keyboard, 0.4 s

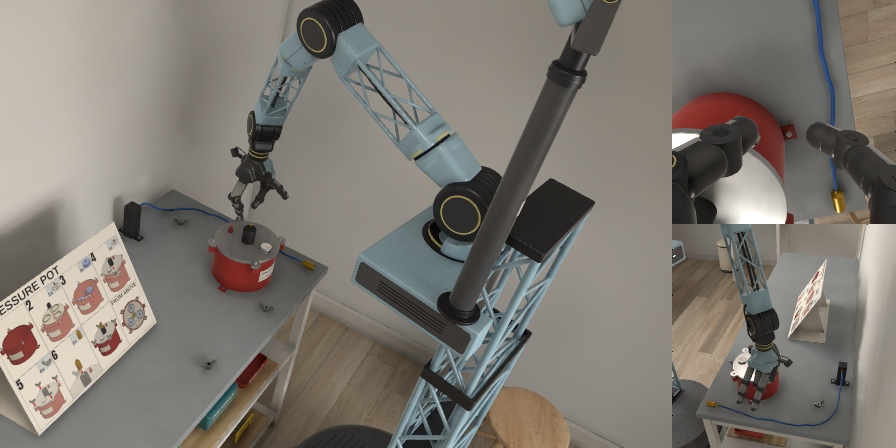R 8 1207 1694, -1 100 0, 69 1 72, 36, tips 0 -32 176, 30 125 157, 0 27 178, -30 125 157. Camera 1355, 13 58 80, 97 -23 0

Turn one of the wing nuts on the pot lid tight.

> a24 r23 i1 q1 x10 thumb 0 -22 8 middle 0 -5 0
